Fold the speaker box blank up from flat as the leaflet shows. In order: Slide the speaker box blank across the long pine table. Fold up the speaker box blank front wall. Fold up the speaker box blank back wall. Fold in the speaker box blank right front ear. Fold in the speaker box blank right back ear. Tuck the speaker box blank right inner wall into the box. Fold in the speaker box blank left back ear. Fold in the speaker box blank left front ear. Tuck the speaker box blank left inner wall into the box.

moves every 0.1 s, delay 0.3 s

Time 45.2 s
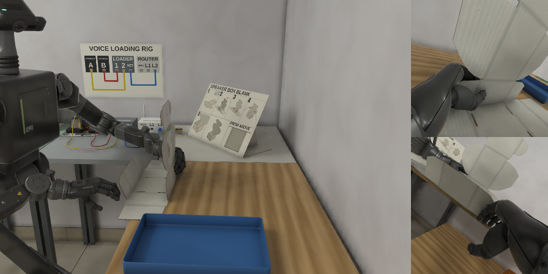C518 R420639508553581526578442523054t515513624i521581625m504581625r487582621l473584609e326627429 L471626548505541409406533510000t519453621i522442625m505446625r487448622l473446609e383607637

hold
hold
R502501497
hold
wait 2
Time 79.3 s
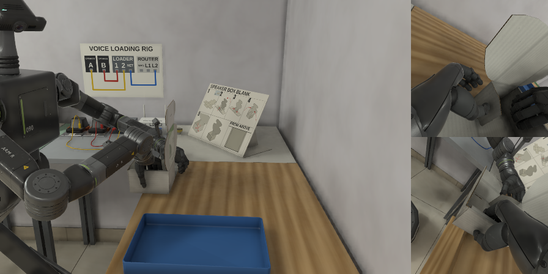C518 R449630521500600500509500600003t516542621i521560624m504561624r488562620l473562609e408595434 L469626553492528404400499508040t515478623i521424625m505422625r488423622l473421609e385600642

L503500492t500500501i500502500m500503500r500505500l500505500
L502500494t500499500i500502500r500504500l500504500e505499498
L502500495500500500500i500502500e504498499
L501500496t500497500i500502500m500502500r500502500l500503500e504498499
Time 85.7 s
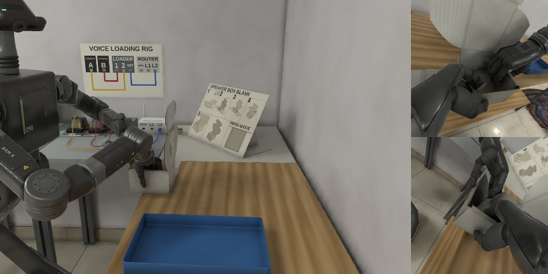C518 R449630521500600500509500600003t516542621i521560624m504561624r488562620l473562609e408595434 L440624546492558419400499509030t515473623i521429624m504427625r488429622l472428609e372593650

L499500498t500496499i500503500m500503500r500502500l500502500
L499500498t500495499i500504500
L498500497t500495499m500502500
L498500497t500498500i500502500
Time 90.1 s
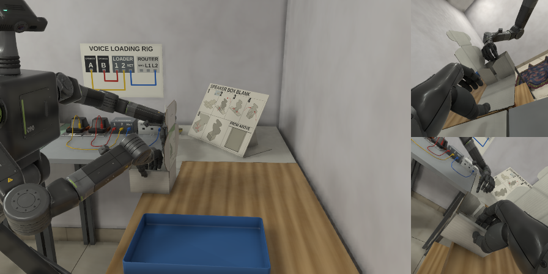C518 R452618521503592540509460591011t516537621i521563625m504563624r488564620l473566609e400601427 L458626599504570429491571570040t515481625i521426625m504426625r488425622l473423609e385584650

R500508496511501499500t499496502i500501501m500502501r500502501 L499499499500500500500
R500508499504500500500t499497501
R500508500i500501500
R499510500
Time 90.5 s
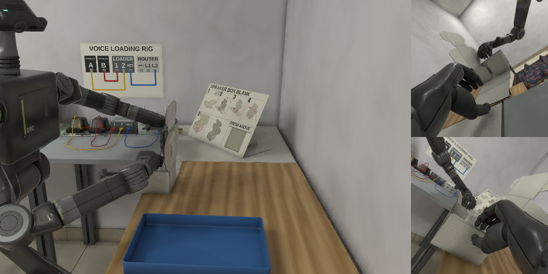C518 R453617518506572569507431572017t516532623i521564625m504564625r488565621l473568609e388613428 L457629599504571429496571571040t515481625i521426625m504426625r488425622l473423609e387587648

R499511499t500499500
R499510497i500497499m500497499
R499509496i500495499m500496499
R499508494i500493499m501494498r500497499
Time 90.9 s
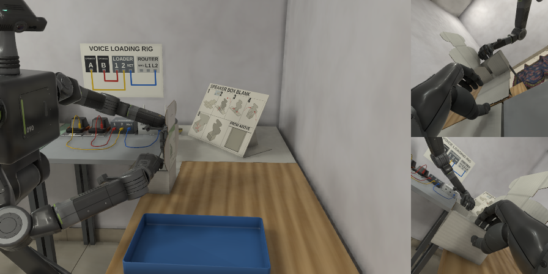C518 R453618518506570571507429570024t515529624i521568626m504568626r488567622l473568609e387615429 L457629599504570429496571570040t515481625i521426625m504426625r488425622l473423609e387587648

R499508493i500492499m501493498
R499508493i500491499m501492498r500496499
R499508494
Ri499491498m500492498r500496500
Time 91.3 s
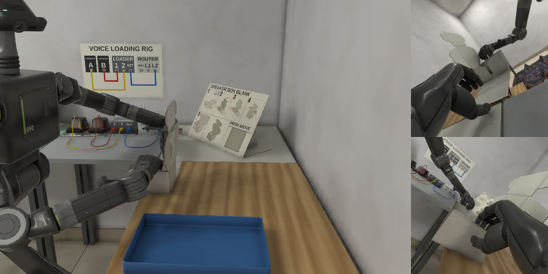C518 R453619516507570571506428569026t515529624i521570626m504569626r488568622l473568609e386616429 L457629599504570429496571570040t515481625i521426625m504426625r488425622l473423609e387587648

Ri499491498m500492498
R499509499i499491498
Rm500492498
Ri500492498
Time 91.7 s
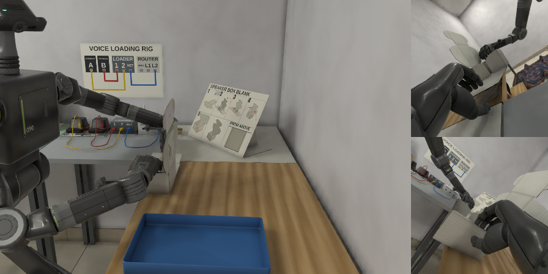C518 R453618515507570571507428569023t515529624i521567626m504567625r487566622l473568609e385615428 L457629599504570429496571570040t515481625i521426625m504426625r488425622l473423609e387587648

hold
Rr500499499 L501499499
L502499500
Ri499493499
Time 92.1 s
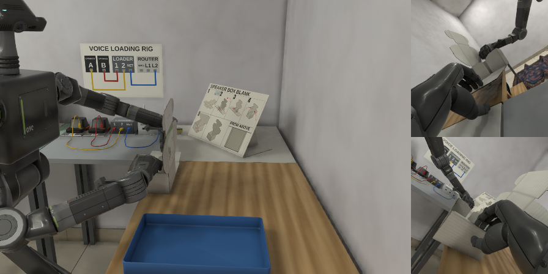C518 R453618514507570572506428569022t515529624i521565625m504566625r488565622l473568609e385615428 L457629599504570429496571570040t515481625i521426625m504426625r488425622l473423609e387587648

Rr500501500
hold
Ri500493499r500502501
Rm500494499
hold
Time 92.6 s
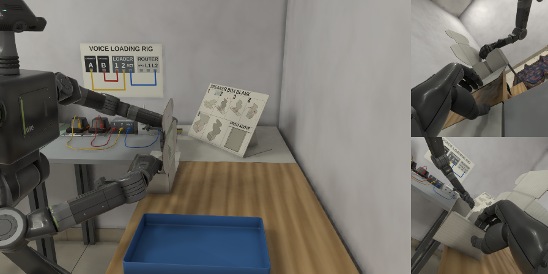C518 R453618514507570572507428569021t515529624i521565625m504565625r488565621l473568609e385615428 L457629599504570429496571570040t515481625i521426625m504426625r488425622l473423609e387588648

hold
L500499492
Ri500493498 L499499481
Rm499493498 L498498474
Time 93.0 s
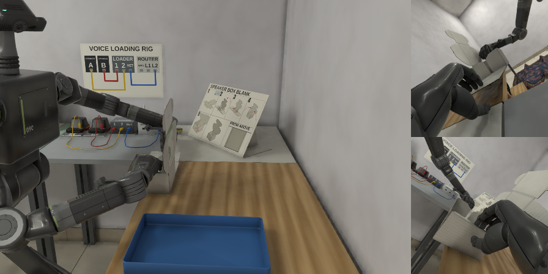C518 R453618514507570572507428569022t515529624i521565626m504566626r487566622l473568609e385615428 L457629599504570429496571570040t515481625i521426625m504426625r488425622l473423609e387588648

L499496473
R500510502m500493498 L499489478
R500510504 L500480484
R500510506 L500471487
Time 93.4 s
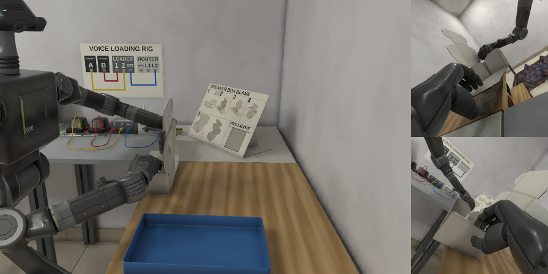C518 R453618514506569572506428569021t515529624i521565625m504566625r487566622l473568609e385615428 L457629592504571429496571570040t515481625i521426625m504426625r488425622l473423609e386588648

R500511507 L499465484500501500500
R500511507i500495498 L499463479498503500500
R500511506 L499463474496504500500
R500511504 L498465469493504500500
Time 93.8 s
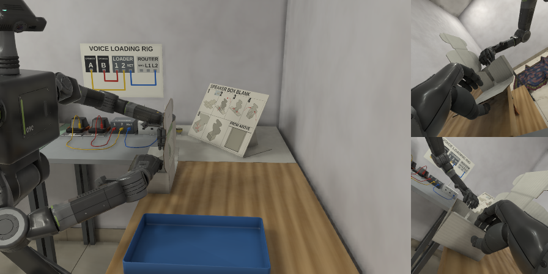C518 R453618516507570572506428569021t515529624i521564625m504565625r487566622l473568609e385615428 L456620585504571429496571571040t515481625i521426625m504426625r488425622l473423609e385585650

Ri499495499 L497468466491505500500t499499499
L497473463490504500500
Rm500494499 L497478460490504500500
L497485459490504501500
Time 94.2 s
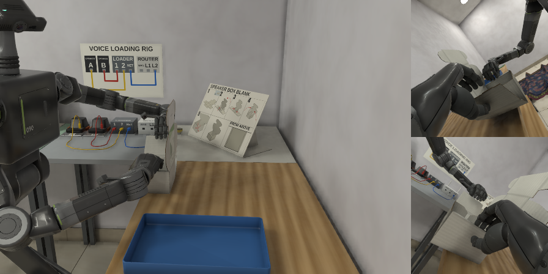C518 R453618518507570572507428569021t515529624i521565625m504565625r487566622l473568609e386616430 L455606575500566425500575566040t515481625i521426625m504426625r488425622l473423609e387582650

Ri500494499 L497492458491504501500
L499496468493503500500
R500510500 L500498483496501500500t501499500
Ri500494499m501493498
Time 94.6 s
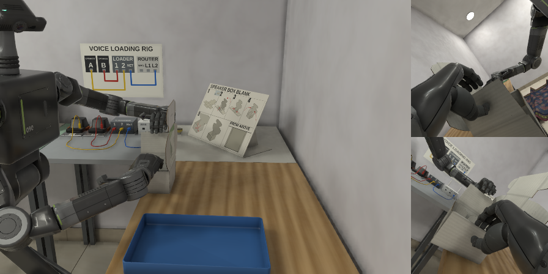C518 R453618518507570572506428569022t515529624i520566625m503566625r487566622l473568609e386616430 L454597559495555417503583555040t514481624i521426625m504426625r488425622l473423609e391588646

hold
hold
L497504491492499501500
Ri500493499 L495510484484498501500t501501501i500498501m500499500r500499500l500499500
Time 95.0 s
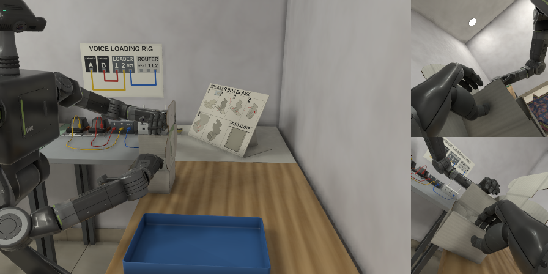C518 R453618518507570572506428569022t515529624i521566625m504566625r487566622l473568609e386616430 L453597552494551414504586551040t515481624i521426625m504426625r488425622l473423609e394592642

L495518491487498501500
L498522504t501504500i500497500m500497500r500497500l500497500
L501521510507500500500t500505500
L501518508515501499500i500499500m500499500r500499500l500499500
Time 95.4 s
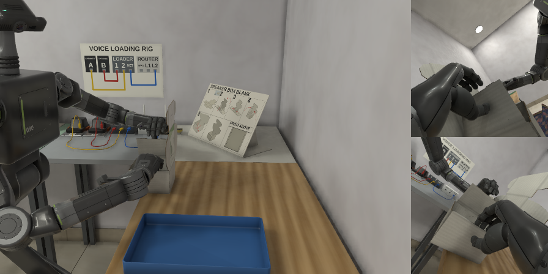C518 R453618518506570572507428569022t515529624i521566625m504566625r487566622l473568609e386616430 L452599549495539408502592539040t515480624i521425626m504425625r488425622l473423609e393597640

L502516505516500499500t500509500i500496500m500497500r500496500l500497500
L501516502514500499500t500506500i500498500m500498500r500498500l500498500
L500513498516500499500t500504500i500496500m500496500r500496500l500496500
Ri499492499m500492499 L500509494521500498500t500501500i500498500
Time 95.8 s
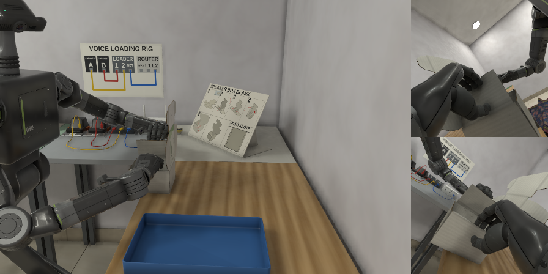C518 R453618518506570572507428569022t515529624i521566626m504566625r487566622l473568609e386616430 L452607552495549413503587549046t515483624i521423626m504423625r488423622l473420609e392598640

L499506490528500498500
L500505488532500498500i500499500m500499500r500498500l500499500
L500506489530500498500
Ri500493498m500493498 L500509491523499498500t500502500i500498500m500497500r500498500l500498500
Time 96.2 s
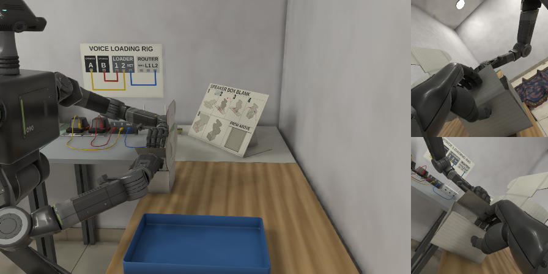C518 R453618518506570572507428569022t515529624i521566626m504566626r487566622l473568609e386616430 L452613552496569427504573569055t515488624i521419626m504418625r488418622l473416609e393592643

L500513494515499499500
Ri500492497m500492497 L500516496508500500500t500499500i500500499m500499500r500502500l500502500
L500516497509500500500t500494500i500503500m500502500
L500513496512500499500t500491500i500504500m500504500r500506500l500506500
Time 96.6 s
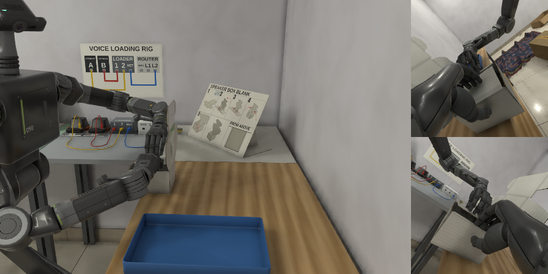C518 R453618518506569572507428569022t515529624i521566626m504566626r487566622l473568609e386616430 L452617549498591458505542590057t515489624i521417626m504416625r488416622l473414609e400583643

Ri500493498 L500509497513500499500
Rm501493498 L500507498511500499500t500494500i500504500m500503500r500505500l500505500
L500506499510500499500t500495499i500504500m500503500r500504500l500504500
L500505499509500500500t500495499i500505500m500503500r500504500l499504500
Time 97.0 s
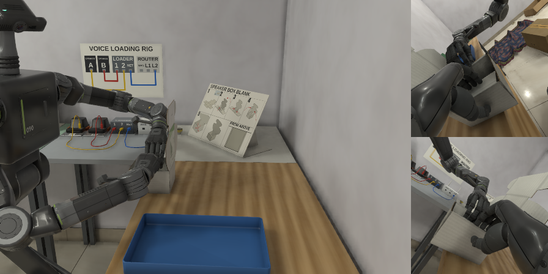C518 R453618518506570572506428569021t515529624i521565625m504565625r487566622l473568609e386616430 L451623549499596470505530595049t515483624i521420625m504418625r488421622l473419609e403582642

L501505500507500500500m500504500r500504500l499503500
Rm500493498 L501505501505500500500t500496500i500504500l500503500
L501504501505500499500t500494500i500504500m500503500r500503500
L500504501505500499500t500493499i500504499m500503499l500503500
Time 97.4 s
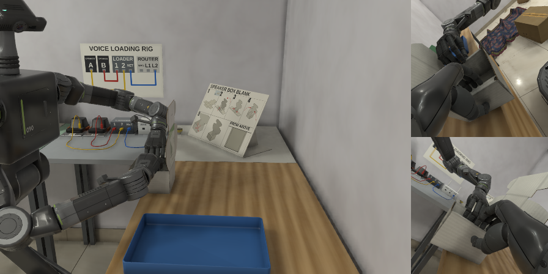C518 R454618518507570572507428569022t515529624i521565625m504565625r487566622l473568609e386616430 L451625549499599484505516598041t515479624i521424625m504422625r488426622l472424609e407581640

Ri499493499 L500503501504500500500t500492498i500505499m500504499r500502499l500503500
L501503501504500500500t501492498i500505499m500504499r500502499l500503500
L501502501504500500500t501492499i500505500m500503500
Rm500493498 L501501501504500500500t501492499i500505499m500503500l500502500
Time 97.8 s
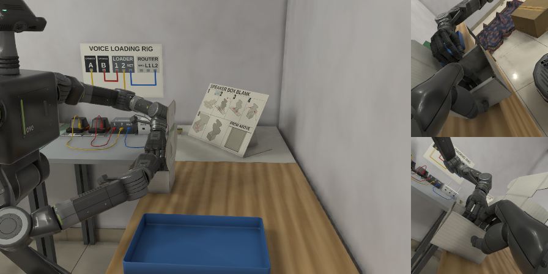C518 R454618518507570572507428569022t515529624i521565625m504566625r487566622l473568609e386616430 L451627550500600490505510599032t515474623i521429625m504426625r488429622l473427609e408580639

L501500502505500500500t501492499i500506499m500503500l500502500
L502499503507500500500t501491498i500507499m500504500r500501500l500503500
L502498503t500491498i500508499m500504500l500503500
Ri500492498 L502498502t500491497i499511498m500505499l500503500
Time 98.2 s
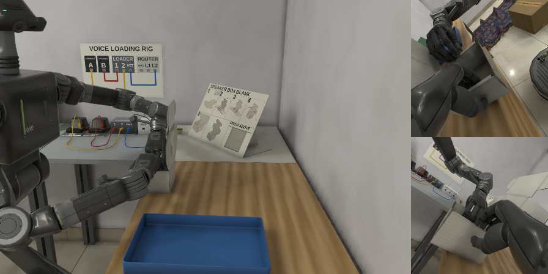C518 R453618518506570572507428569022t515529624i521566626m504566625r487566622l473568609e386616430 L452627552500600496505504600022t516469623i521432624m504430624r488430621l473430609e409580638

L501498502501500499500t500489497i499512497m500506498r500501500l500503500
L501498501t501487496m500506498
L501497500t501487496i500511497m500505499r500501500l500502500
Lt501486495i500512497m500506499r500501500
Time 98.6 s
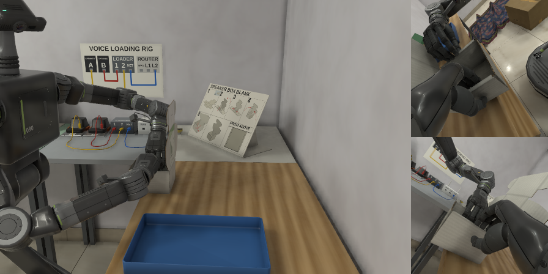C518 R453618518506569572507428569022t515529624i521566626m504566625r487566622l473568609e386616430 L452627553500600501505499600016t516466622i521435625m504433624r488431621l473434609e410579637

L501497500t501485495i500513497r500502500l500502500
Lt501483494i499512496m500505498
L501502499t502482493i499511496m500505498r500502500l500502500
L500506499t501484493i499510496m500504499r500502500l500503500
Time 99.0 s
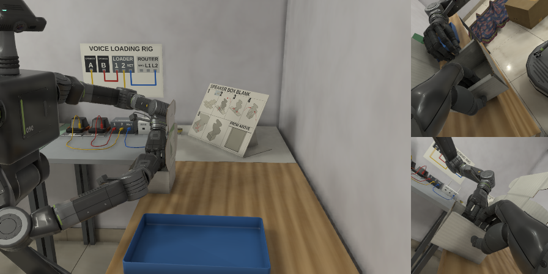C518 R453618518506569572507428569021t515529624i521565625m504565625r487566622l473568609e386616430 L452626553501600502506498600011t516464622i521438624m504437624r488433621l473436609e410578638

Rm500494499 L500509500t502483493r500502500
L500510500t502482492i500511496m501504499r500502500
L500512500t502481492i500512496m501505499r500502500l500502500
L500515500r500502500
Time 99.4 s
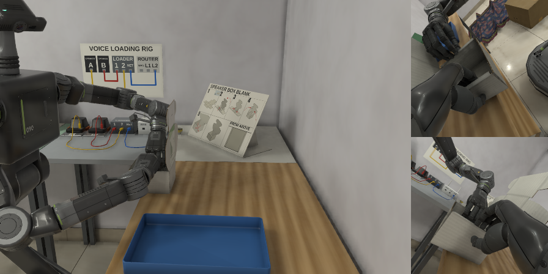C518 R453618518506570572507428569021t515529624i521565625m504565625r487566622l473568609e386616430 L452628553501600501505499600004t516460622i520441623m504440623r488435621l473439609e410578638

L500515500t503479491r500502500
Lr500502500
L500513500501500502500
Lr500502499
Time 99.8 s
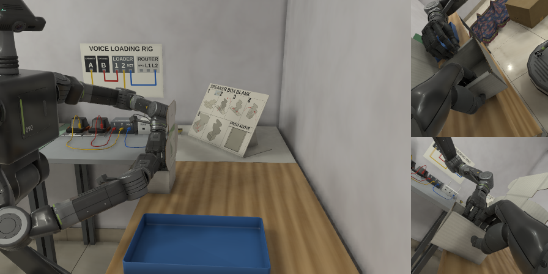C518 R453618518507570571507428569022t515529624i521565625m504566625r487566622l473568609e386616430 L452628553502600500505499600003t516459621i521442624m505441623r488438621l473440609e410579638

L500513500
R500505499 L500511500
R499495498 L500507500
R496488492499502501500t500498500i500495498m501495498r500501500l500502500 L501503500
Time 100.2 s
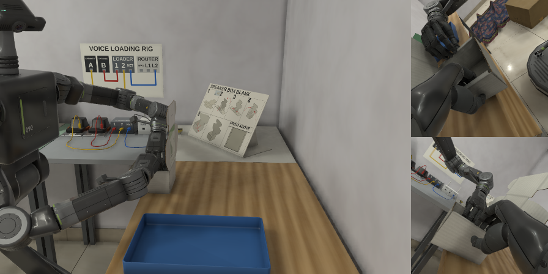C518 R453618518507570572507428569022t515529624i521565625m504566625r487566622l473568609e386616430 L452629553502600500506500600003t516459622i521442624m505441623r488439621l473440609e410579638

R491483483502505500500i500497499m501497498e486495480 L501500500
R485484474504508499500t500496500i500507501m500506500r500504500l500504500 L506499499
R480486469505510498500i500509502m500508502 L512498498
R477490466506512499500t500496500i500510501m500509501r500504500l499504500 L519498498t502478490i499515495m500507498r500501500l500502499
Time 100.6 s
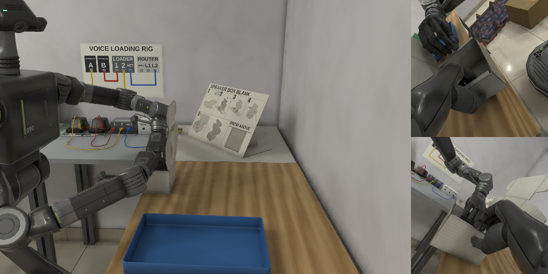C518 R452615516507570571509429570017t515528624i521560624m504560624r487567622l473569609e386615428 L453628554501600501506499600003t516459622i521441624m505440624r488439620l473440610e410579638

R477490465507513499500t500497500m500506501r500503500 L524498498
R477491464507513498500t500496500i500505500m500505500r500504500l500504500 L526499498
R477490464507512498500t500496500i500504500m500504500l500504500 L527499497t502477489i500516494m500508497r500501500
R481492472505509499500r500502500e460495487 L520500498
